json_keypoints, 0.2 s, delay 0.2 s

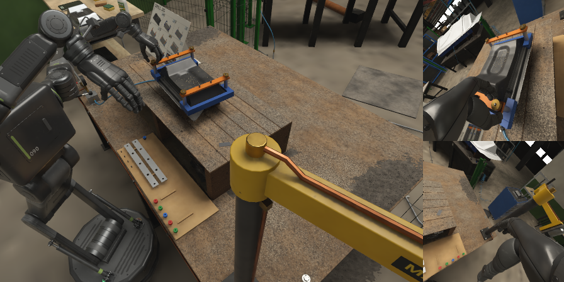R 429 71 639, 0 0 -100, 100 0 0, 96, tips 15 -12 123, 21 106 124, 4 106 125, -13 107 122, -28 104 102. L 152 658 395, 0 0 -100, -99 -16 0, 35, tips 15 -22 124, 24 -72 125, 6 -72 125, -10 -40 65, -22 -39 58. Base. Camera 885 -399 1090, -27 63 -73, 94 33 -5
{"right": {"points": [429.1, 71.4, 759.3, 370.8, 70.9, 639.4, 486.8, 71.0, 639.1], "thumb": [14.9, -12.0, 123.1], "index": [21.1, 105.6, 124.2], "middle": [3.9, 106.3, 125.3], "ring": [-12.6, 106.7, 121.6], "little": [-28.2, 104.3, 102.2]}, "left": {"points": [151.9, 658.3, 515.3, 125.0, 653.9, 395.3, 179.2, 662.5, 395.4], "thumb": [15.1, -21.9, 124.3], "index": [23.7, -71.5, 125.3], "middle": [6.4, -72.2, 125.4], "ring": [-9.7, -39.6, 64.8], "little": [-21.5, -39.1, 58.3]}, "base": [0.0, 0.0, 0.000]}

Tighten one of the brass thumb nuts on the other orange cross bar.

{"right": {"points": [429.5, 71.4, 759.2, 370.9, 70.9, 639.5, 486.9, 70.9, 639.0]}, "left": {"points": [151.4, 659.2, 523.3, 125.3, 651.5, 403.2, 178.1, 666.4, 403.3], "thumb": [14.4, -21.5, 124.3], "index": [23.7, -70.8, 125.2], "middle": [6.4, -72.1, 125.4], "ring": [-9.7, -40.6, 66.4], "little": [-21.5, -39.1, 59.7]}, "base": [0.0, -0.2, 0.000]}
